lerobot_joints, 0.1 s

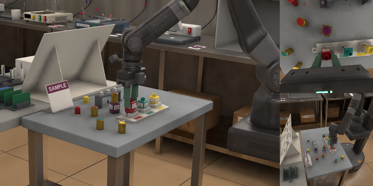R joints -36 40 89 0 51 -140, 491 238 856, 0 0 -100, -6 -100 0, 30. Torso joints 408. Base. Camera -338 1556 1330, 50 -82 -27, -85 -52 4
{"j1.pos": -36.5, "j2.pos": 40.5, "j3.pos": 89.0, "j4.pos": 0.1, "j5.pos": 50.6, "j6.pos": -140.2, "grip.pos": 27, "t1.pos": 407.9, "forward.pos": 0.0, "left.pos": 0.0, "turn_left.pos": 0.0}

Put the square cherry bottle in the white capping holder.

{"j1.pos": -36.4, "j2.pos": 41.9, "j3.pos": 89.4, "j4.pos": 0.1, "j5.pos": 48.7, "j6.pos": -140.3, "grip.pos": 0, "t1.pos": 408.0, "forward.pos": 0.0, "left.pos": 0.0, "turn_left.pos": 0.0}
